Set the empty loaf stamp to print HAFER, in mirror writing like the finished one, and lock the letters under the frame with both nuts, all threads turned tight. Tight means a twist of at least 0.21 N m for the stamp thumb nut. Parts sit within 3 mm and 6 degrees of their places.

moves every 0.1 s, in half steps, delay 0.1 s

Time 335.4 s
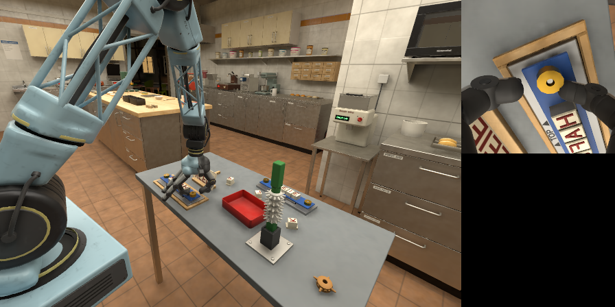C521 R465617440496600498405496469035t500473658i530624657m500531661r470622659e463454373

R456498467m500497499r500503497
R507498459m500500499r500503497
R523500443m500501501r500503497
R508502435t500504499r500503497
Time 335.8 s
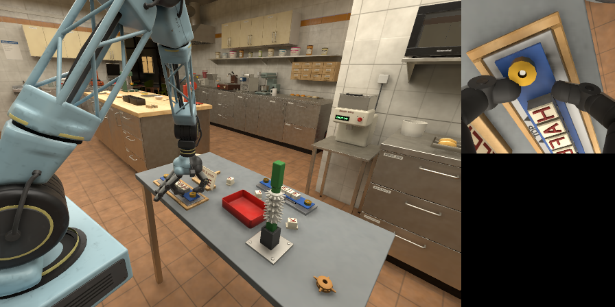C521 R458617437497600499405496468032t500469659i530624657m500524659r470620661e459452373

R528502469t500507498r500503497
R561502513t500508498
R544500535r500503497
R497500540t500501500r500503497
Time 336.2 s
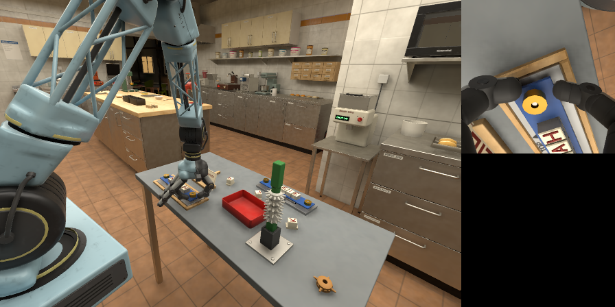C521 R465617431496600499405496469031t500472658i530624657m500526661r470618663e463451368

R482498550t500499500m500498499r500503497
R492500557m500495498
R467502527m500493497r500505496
R435500492m500492497r500506495
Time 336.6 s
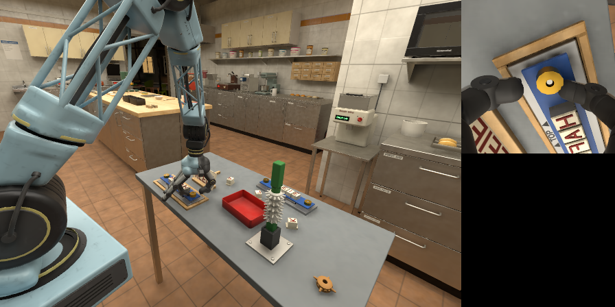C521 R464617439496600498405496469035t500472658i530624657m500531662r470615665e463454373

R456498467i500501500m500498499
R506498458m500501500r500505496
R523502443r500505496
R504502436t500504499
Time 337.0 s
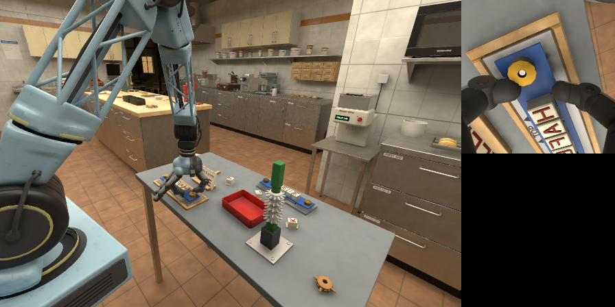C521 R459617435496600499405496468034t500468659i530625657m500525660r470619662e460451371

R501502482t500507498r500504496
R514502531t500509498r500503497
R517502540t500508498
Rt500506498
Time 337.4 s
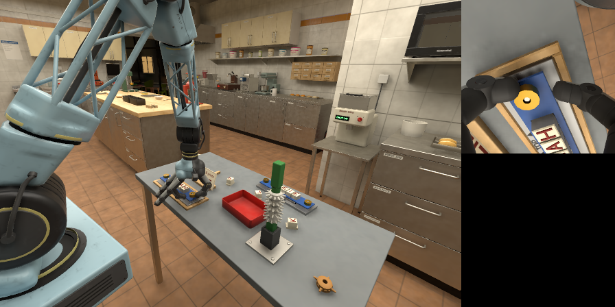C521 R461618432496600499405496469033t500470658i530625657m500526660r470623658e461451370

Rt500502499
hold
R504500499
R527498487t500500499
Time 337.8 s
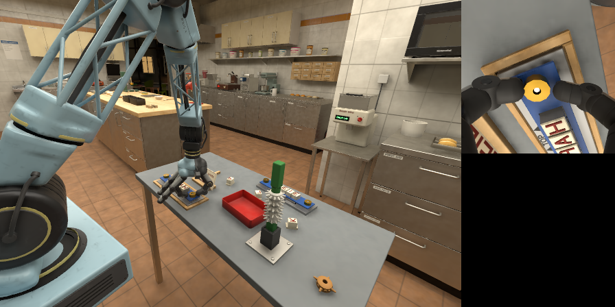C521 R462618435496600499405496469029t500474657i530625657m500526660r470625657e462452371

R545498480t500499500
R523498497
R489498525t500498501
R482498550m500496499
